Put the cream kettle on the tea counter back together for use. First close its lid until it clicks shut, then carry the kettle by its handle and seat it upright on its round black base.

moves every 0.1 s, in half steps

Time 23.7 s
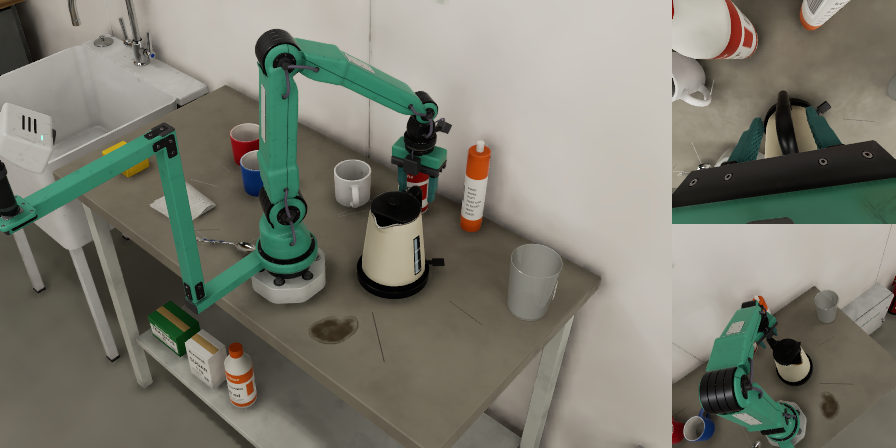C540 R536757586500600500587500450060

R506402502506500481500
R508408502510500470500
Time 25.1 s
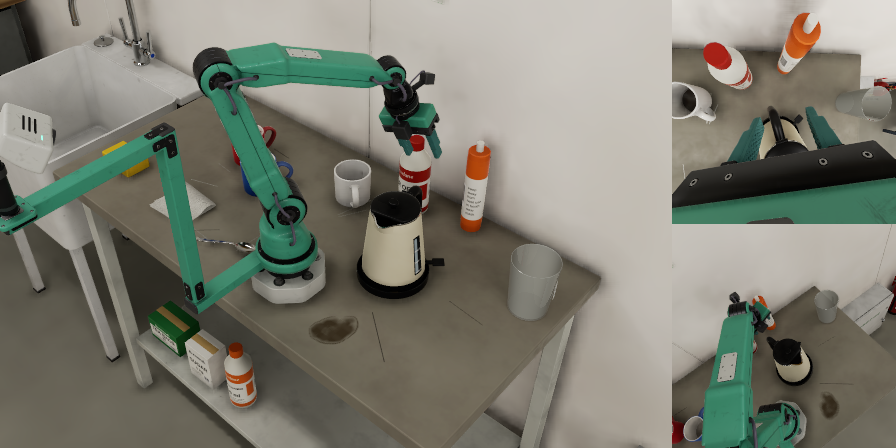C540 R539731587535593512582476449060

hold
hold
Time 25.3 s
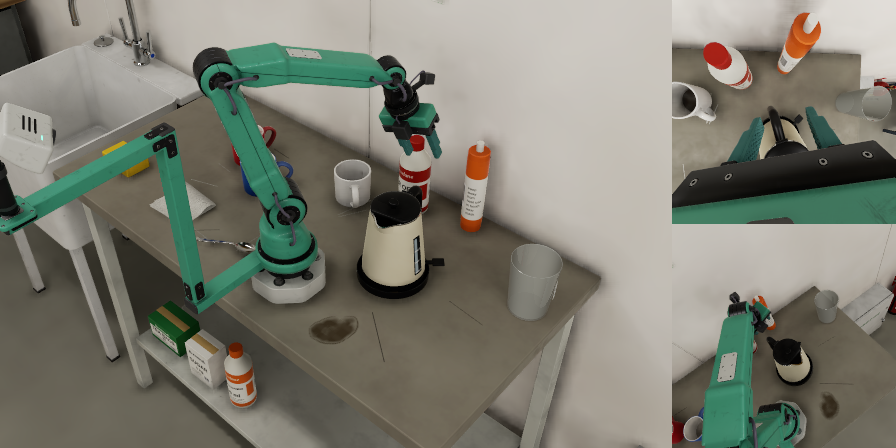C540 R539731587535593512582476449060

hold
hold
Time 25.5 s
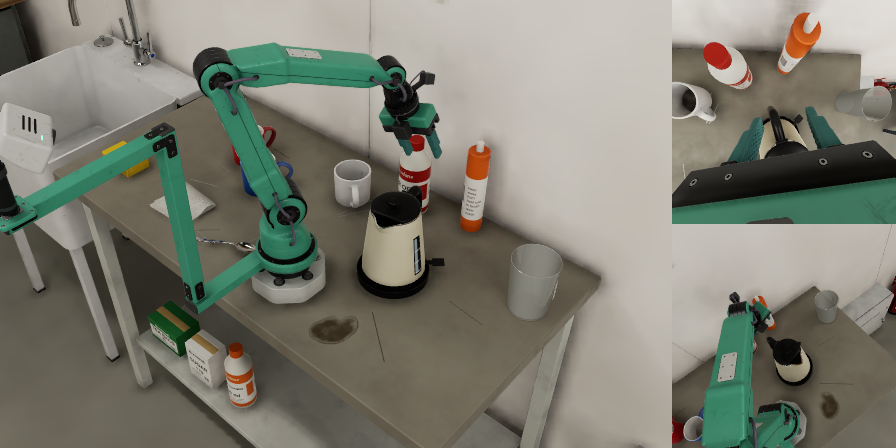C540 R539731587535593512582476449060

done
